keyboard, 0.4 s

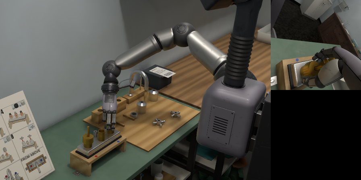R -32 805 1319, 0 100 1, -1 1 -100, 47, tips 13 9 105, 20 68 105, 5 69 105, -8 34 55. Base. Camera 928, 3 45 89, 100 -7 0

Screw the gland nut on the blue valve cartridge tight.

> q16 x10 thumb 0 5 0 index -1 -5 0 middle 0 -4 0
